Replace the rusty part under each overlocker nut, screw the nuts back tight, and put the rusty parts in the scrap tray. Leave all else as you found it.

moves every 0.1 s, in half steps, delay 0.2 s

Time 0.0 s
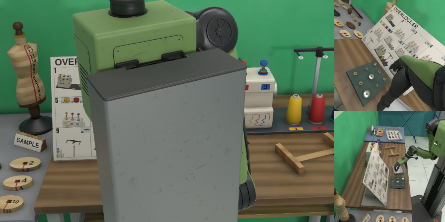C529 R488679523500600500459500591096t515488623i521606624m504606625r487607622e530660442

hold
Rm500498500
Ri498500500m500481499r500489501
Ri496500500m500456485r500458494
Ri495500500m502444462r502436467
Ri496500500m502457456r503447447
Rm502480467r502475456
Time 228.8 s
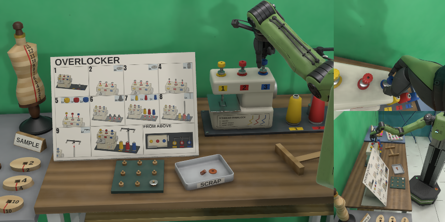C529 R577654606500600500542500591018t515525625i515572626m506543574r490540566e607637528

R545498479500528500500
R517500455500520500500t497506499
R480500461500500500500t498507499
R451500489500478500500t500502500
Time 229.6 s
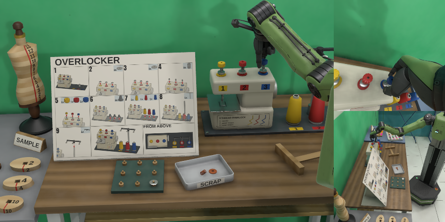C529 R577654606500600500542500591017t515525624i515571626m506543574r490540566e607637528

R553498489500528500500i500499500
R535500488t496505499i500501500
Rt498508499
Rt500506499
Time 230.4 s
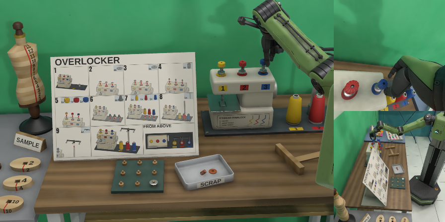C529 R585654608500600500552500585017t512524624i515569625m506543574r490540566e609635529

R466502464500496500500t504502500
R451500487500480500500t501499501
R455498515500472500500t500497501
R478496531i501494499
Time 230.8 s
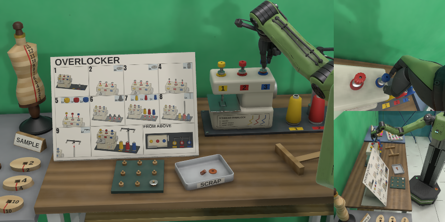C529 R581654603500600500550500586015t516528624i515572626m506543574r490540566e609637528

R505496522500498500500t499498500i501492499
R522494505500510500500i500497500
R522494493500512500500i499499500
R512496493
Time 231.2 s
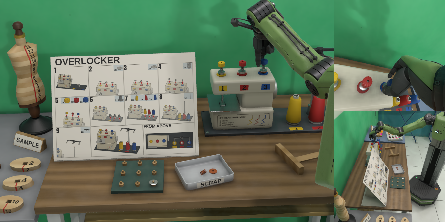C529 R578654608500600500543500590016t516525624i515569625m506543574r490540566e606636529

R502500496i500501500
hold
hold
hold
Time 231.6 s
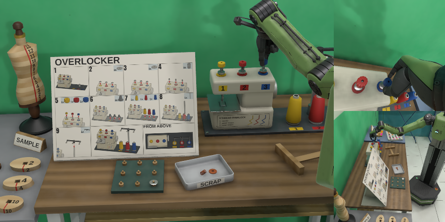C529 R580653606500600500546500589017t515524624i515569625m506543574r490540566e607635529

hold
hold
Rt500505500i500495500
hold
hold
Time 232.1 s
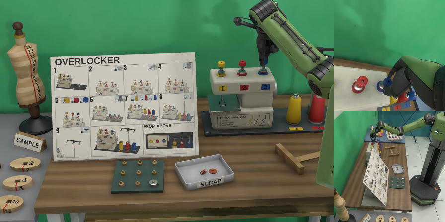C529 R580653606500600500546500589017t515524624i515569625m506543574r490540566e607636529

Rt500501500i500495500
Rt500502499i500497499
Rt500507498i500493498m500500498r500500498
Rt501511497i502489497m500500497r500500497
Rt501511497
Rt501511497m500500497r500500497
